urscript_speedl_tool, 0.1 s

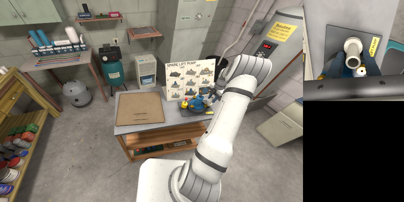R 471 625 590, 0 100 0, 36 0 -93, 36. Base. Camera 730, 0 74 67, 100 0 0

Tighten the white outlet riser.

speedl(in_tool([-0.001, 0.000, -0.003, 0.03, 0.02, -1.16]), a=5)
rq_move(218)
set_base([0.000, 0.000, 0.00])
